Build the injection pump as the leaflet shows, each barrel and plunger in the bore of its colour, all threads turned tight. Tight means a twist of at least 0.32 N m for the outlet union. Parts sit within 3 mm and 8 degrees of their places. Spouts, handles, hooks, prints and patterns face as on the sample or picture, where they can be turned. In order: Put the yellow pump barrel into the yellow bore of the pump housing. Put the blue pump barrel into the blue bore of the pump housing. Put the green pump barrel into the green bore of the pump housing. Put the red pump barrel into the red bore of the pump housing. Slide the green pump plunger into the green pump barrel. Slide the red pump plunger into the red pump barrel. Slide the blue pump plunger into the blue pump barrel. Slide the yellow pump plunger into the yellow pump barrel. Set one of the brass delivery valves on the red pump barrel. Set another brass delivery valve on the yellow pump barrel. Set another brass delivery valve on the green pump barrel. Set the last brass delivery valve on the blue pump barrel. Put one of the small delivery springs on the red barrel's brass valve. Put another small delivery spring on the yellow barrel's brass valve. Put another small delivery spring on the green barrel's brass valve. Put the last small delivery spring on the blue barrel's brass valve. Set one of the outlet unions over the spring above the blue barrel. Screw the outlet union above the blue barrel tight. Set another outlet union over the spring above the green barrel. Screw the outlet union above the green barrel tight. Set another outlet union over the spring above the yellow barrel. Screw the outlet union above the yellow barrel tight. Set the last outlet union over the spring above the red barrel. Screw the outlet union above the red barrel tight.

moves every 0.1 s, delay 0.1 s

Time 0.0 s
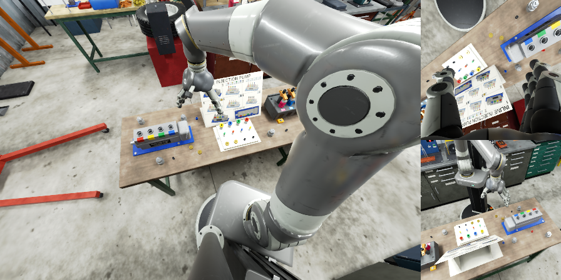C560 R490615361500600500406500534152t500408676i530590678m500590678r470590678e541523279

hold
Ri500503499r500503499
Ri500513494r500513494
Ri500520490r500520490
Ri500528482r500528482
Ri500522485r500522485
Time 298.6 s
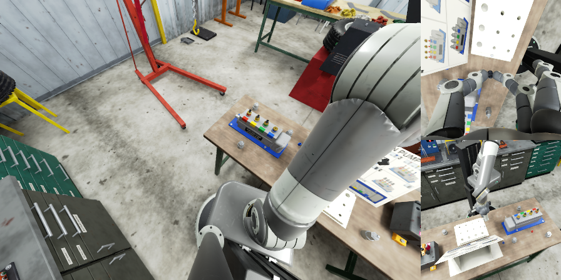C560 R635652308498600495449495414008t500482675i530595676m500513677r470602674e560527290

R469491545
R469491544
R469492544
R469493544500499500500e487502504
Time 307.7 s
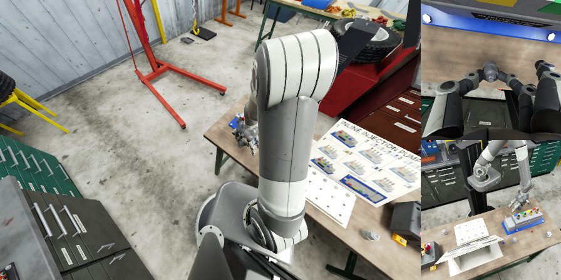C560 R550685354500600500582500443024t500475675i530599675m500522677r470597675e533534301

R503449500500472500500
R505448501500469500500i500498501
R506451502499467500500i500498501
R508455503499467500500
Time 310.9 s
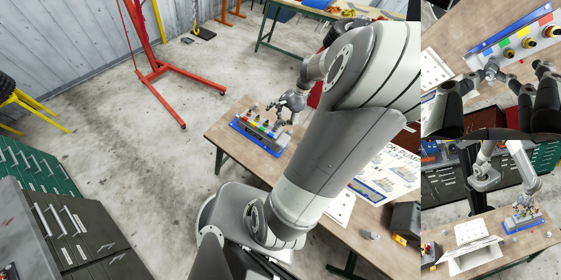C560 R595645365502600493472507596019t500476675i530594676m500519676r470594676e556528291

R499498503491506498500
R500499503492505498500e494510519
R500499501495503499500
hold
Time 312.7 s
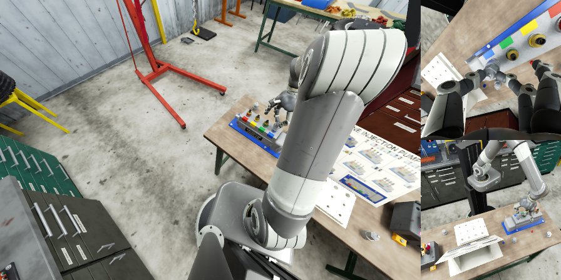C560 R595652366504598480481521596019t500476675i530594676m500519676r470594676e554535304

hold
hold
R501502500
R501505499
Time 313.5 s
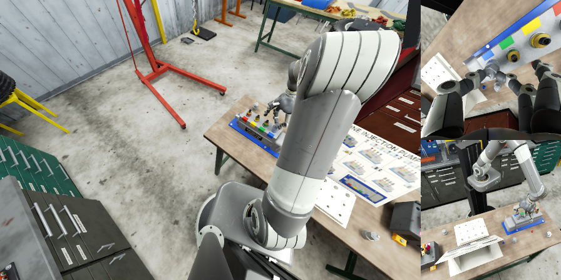C560 R595656366504598480481521596019t500476675i530594676m500519676r470594676e554536305

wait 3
Rt500520492m500472487
Rt500507498m500490497
Rt500499500m500501500
R500499500501500500500t500498500m500502500
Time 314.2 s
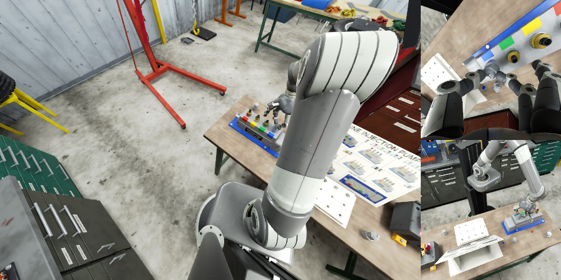C560 R595656366504598480481521596021t500476675i530594676m500520677r470594676e554536306

R500501498506500501500t500497500m500503500
R501503496511500502500t500497500m500503500
R501503495513500503500
R500505496512500503500t500497500
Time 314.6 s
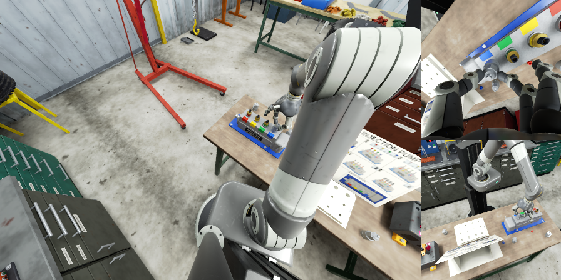C560 R595656366502600491480510598027t500473675i530594676m500524677r470594676e555533301

R500504498508500501500
hold
Rt500501500
Rt500502501i500531481m500503501r500530481
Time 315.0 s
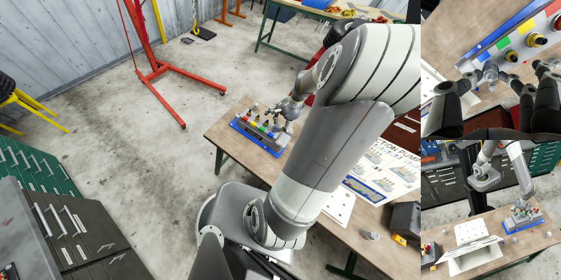C560 R595658365501600500480500598031t500471675i530594676m500525677r470594676e557530295

Rt500503501
Rt500503501m500502501
Rt500499500
Rt500509497i500499501m500485495r500499500
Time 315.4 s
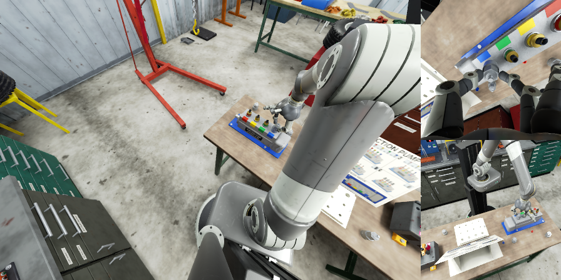C560 R595658365501600500480500598031t500473676i530623658m500527678r470623659e557530295

Rt500519493i500493506m500469488r500494505
Rt500527488m500460480r500492506
Rt500526489i500492506m500463482r500492506
Rt500527488i500492506m500462481r500492506
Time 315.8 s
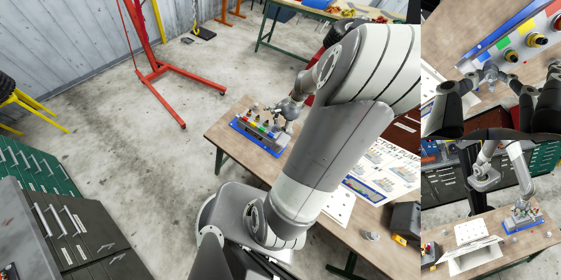C560 R595658365501600500480500598024t500475675i530618663m500522676r470617663e557530295

Rt500527489i500492506r500492505
Ri500492505r500492505
Ri500492505r500492505
Ri500492505r500492505
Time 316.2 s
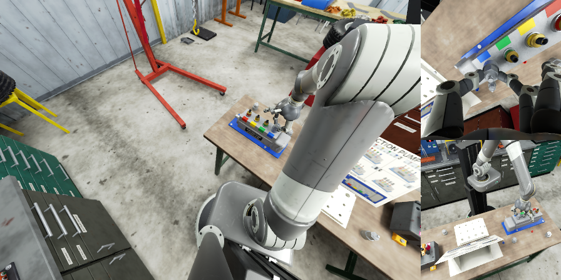C560 R595658365501600500480500598024t500475675i530608669m500522676r470608669e557530295

Ri500492504r500492505
R500500500r500491504
R500501500500500501500
Ri500495502r500495502
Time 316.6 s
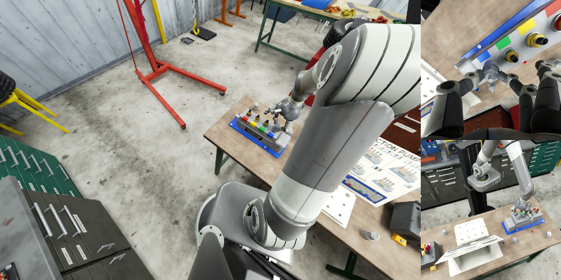C560 R595658365501600500480500598024t500475675i530599674m500522676r470598675e557530295

hold
hold
hold
R500501500500503500500
R500501500500515500500
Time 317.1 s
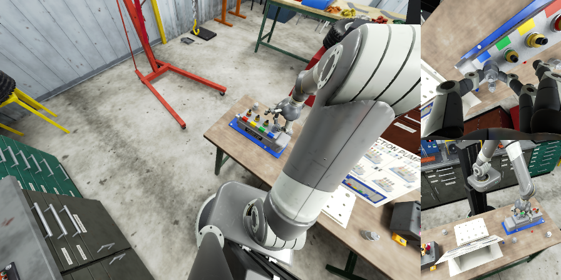C560 R595658365500600500480500598024t500475675i530595676m500522676r470595676e557530295

R500501500500529500500
R500501500500542500500
R500501500500551500500
R500501500500555500500
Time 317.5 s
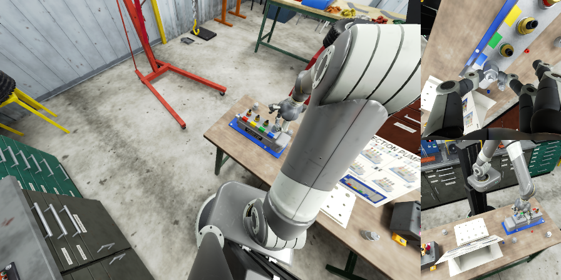C560 R595658365500600500521500598024t500475675i530595676m500522676r470595676e555530296

R500501500500555500500e484504508
R500501500500554500500
R500501500500554500500
R500501500500555500500
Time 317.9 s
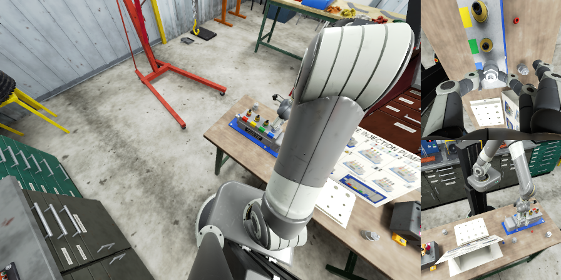C560 R595658365500600500581500559024t500475675i530595676m500522676r470595676e548532299

R500500500500555500500
R500500500500555500500
R500501500500554500500e478510512
R500500500500554500500
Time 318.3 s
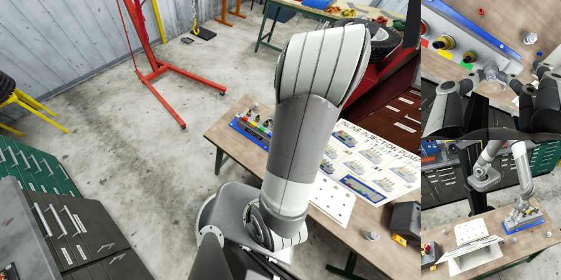C560 R595658365500600500595500469024t500475675i530595676m500522677r470595676e541534303

R500500500500554500500
R500500500500554500500
R500500500500553500500
R500500500500553500500
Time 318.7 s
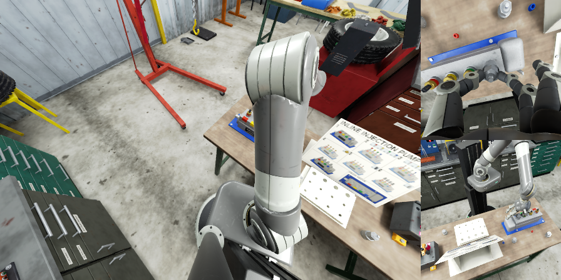C560 R595658365500600500541500409024t500475675i530595676m500522677r470595676e531540308

R500500500500554500500
R500500500500554500500
R500500500500553500500
R500500500500545500500
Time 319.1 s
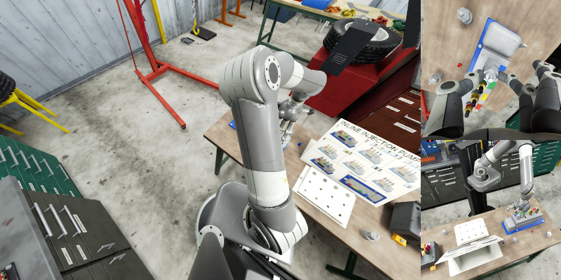C560 R595658365500600500460500408024t500475675i530595676m500522677r470595676e520549314

R500500500500536500500
R500500500500520500500
hold
hold
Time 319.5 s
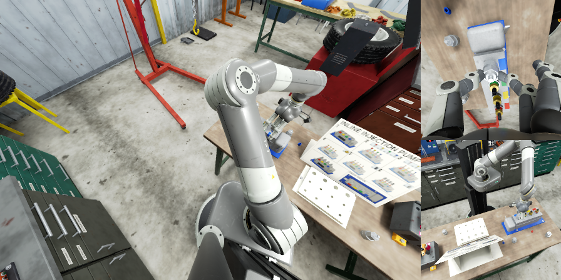C560 R595658365500600500419500442024t500475675i530595676m500522677r470595676e514557319

Rt500520492m500470487
Rt500507498m500489497
R500499500t500499500m500501500
Rt500498500m500502500
Rt500497500m500503500
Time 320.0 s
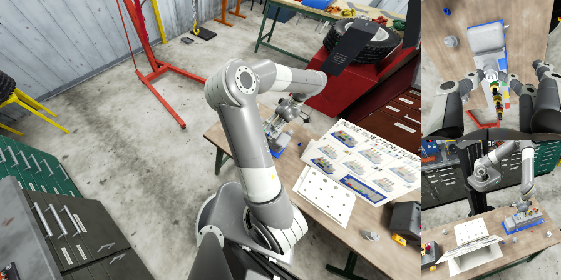C560 R595658365500600500419500442026t500474675i530595676m500524677r470595676e514557319

hold
hold
Ri500505497r500505498
Rt500498500i500516492m500501500r500517491
R500498499i500517491m500502500r500520489
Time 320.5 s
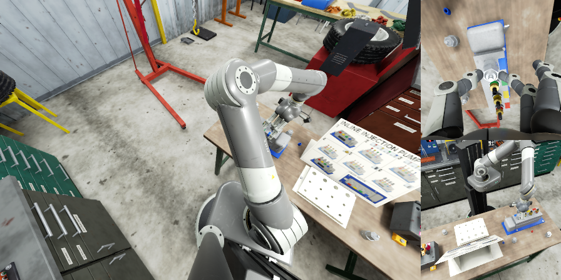C560 R595658365500600500419500442032t500471675i530596676m500526677r470596676e514557319

R500496500i500520487m500502501r500519488
R500494500i500513490r500515489
R500492500500498500500i500511491r500510492
R500494500500488500500t500499500i500507494
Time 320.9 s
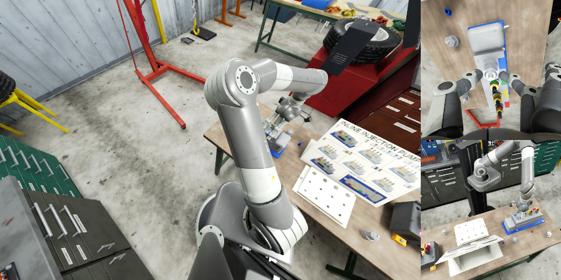C560 R595656365500600500419500442035t500470675i530617663m500528678r470618663e514556318

R500498500500475500500r500503497
R500500500500461500500
R501500500500451500500
R500499500500447500500
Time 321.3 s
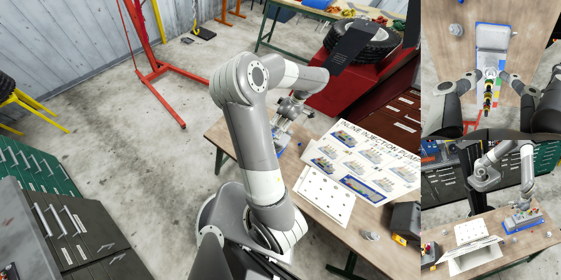C560 R595655365500600500445500416036t500469675i530624657m500529678r470624658e518550314

R500499500500446500500
R500500500500446500500
R500500500500446500500
R500500500500447500500
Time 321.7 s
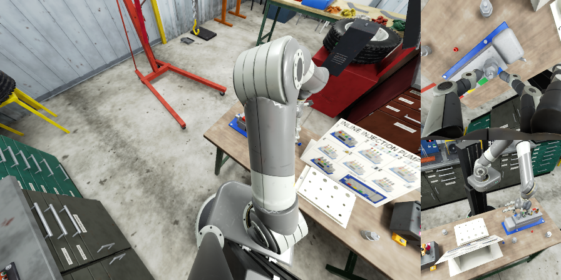C560 R595655365500600500525500403036t500469675i530624657m500529678r470625657e529540308

R500499500500447500500
R500499499500447500500
R500500499500446500500
R500500500500446500500
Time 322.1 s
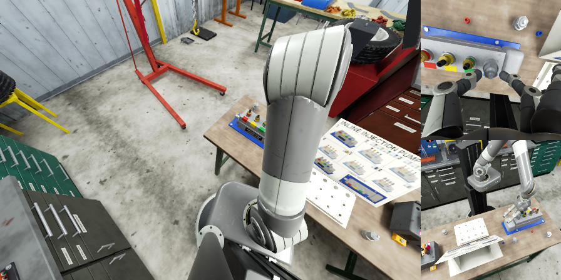C560 R595655365500600500588500453036t500469675i530624657m500529678r470625657e539534302

R500500500500447501500
R500500500500447501500
R500500500500446500500e512496494
R500499500500446500500
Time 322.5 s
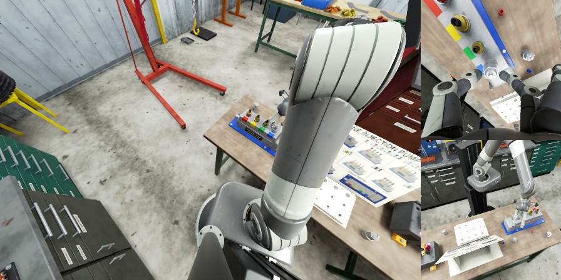C560 R595655365500600500594500534036t500469675i530624657m500529678r470625657e547531298

R499500500500446500500
R501500500500447500500
R501500499500449500500
R500500500500457500500
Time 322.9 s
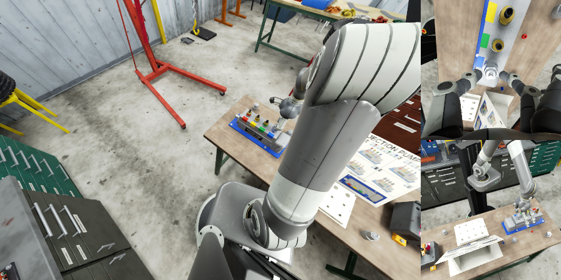C560 R595655365500600500538500592036t500469675i530624657m500529678r470625657e553529295

R500501500500468500500
R500504500500483500500
R500508499500495500500t500503500m500496500
R500508500t500504500m500495500
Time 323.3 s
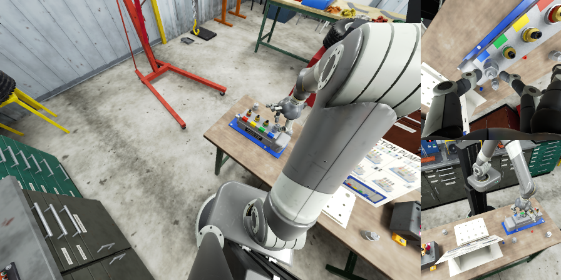C560 R595656365500600500489500599036t500469675i530624657m500529678r470625657e556529294

R500504500m500495500
R500502500t500504501m500495500
R500501499500502500500t500504501m500499500
R500501500500513501500t500499500m500498499
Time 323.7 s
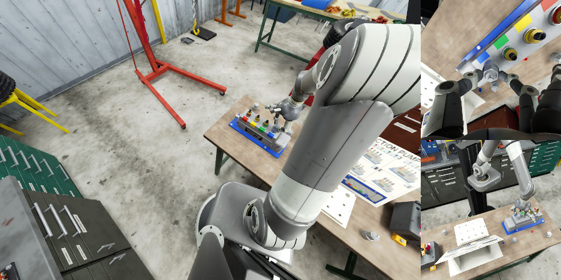C560 R595658365500600500489500599029t500472676i530624657m500524678r470625657e556530295

R500501500500526501500t500509497i500497503m500482494r500497503
R500501500500539500500t500519492i500493506m500467485r500493506e488503506
R500500499500550500500t500527488m500458478r500493506
R500500499500554500500i500492506m500460479r500492506
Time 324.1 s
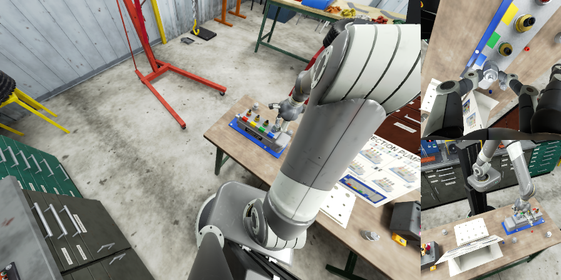C560 R595658365500600500526500597025t500474675i530622659m500522678r470622659e554530297

R500500499500554500500t500527489i500492506m500459479r500492506
R500499500500554500500i500492506r500492506
R500499500500554500500i500492505r500492505
R500499500500554500500i500492505r500492505
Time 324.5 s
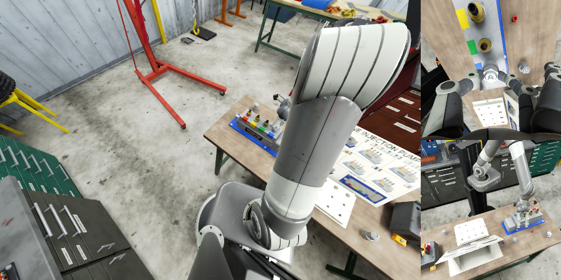C560 R595658365500600500589500546024t500475675i530612667m500522677r470613666e548532299

R499499500500553500500i500492505r500492505e480508510
R500499500500553500500i500492505r500492505
R500499500500554500500i500492504r500492504
R500499500500554500500
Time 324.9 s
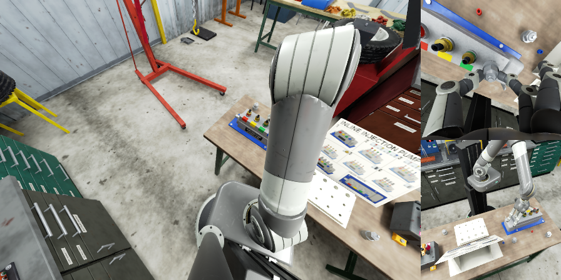C560 R595658365500600500594500465024t500475675i530603673m500522677r470603672e539535303

R500499500500554500500
R500499500500554500500t500527488i500496501r500496502
R500499500500553500500
R500499500500554500500
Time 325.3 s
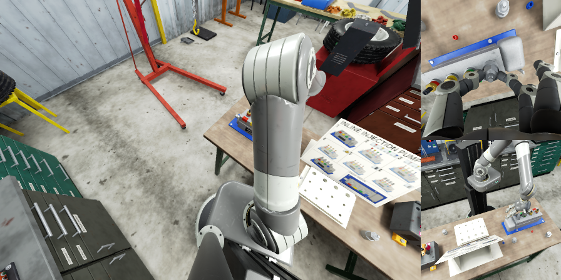C560 R595658365500600500537500407024t500475675i530597675m500522677r470597675e530540308

R500499500500554500500e474524516
R500499500500554500500
R500499500500552500500
R500499500500543500500
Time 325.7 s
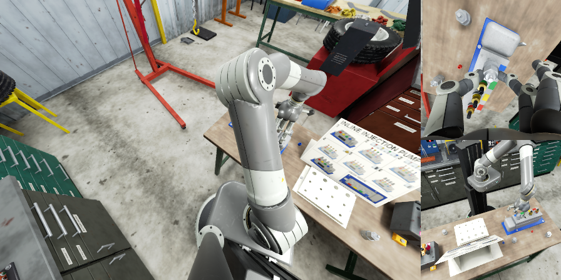C560 R595658365500600500456500410024t500475675i530594676m500522677r470595677e519550315

R500499500500532500500
R500499500500517500500
hold
hold
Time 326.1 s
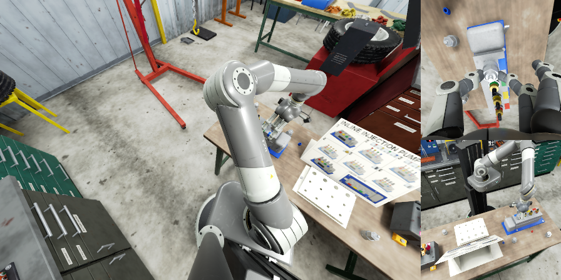C560 R595658365500600500418499442024t500475675i530594676m500522677r470595677e513558320

Rt500520492m500468486
Rt500507498m500489497
R500498500t500499500m500501500
Rt500498500m500502500
Rt500497500m500503500
